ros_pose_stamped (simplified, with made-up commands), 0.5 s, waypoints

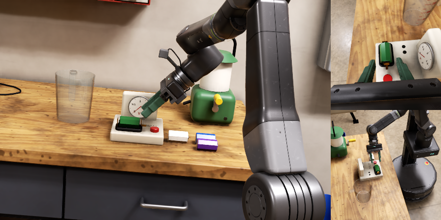R 329 -490 92, 67 0 -74, 0 -100 0, 47. Camera 336 826 490, -4 -96 -29, -99 2 10
pose: {position: {x: 0.3290, y: -0.4897, z: 0.0922}, orientation: {x: 0.933, y: 0.003, z: 0.360, w: 0.002}}
gripper: {position: 0.0473}

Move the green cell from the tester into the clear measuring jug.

pose: {position: {x: 0.3550, y: -0.4901, z: 0.0565}, orientation: {x: 0.914, y: 0.004, z: 0.406, w: 0.001}}
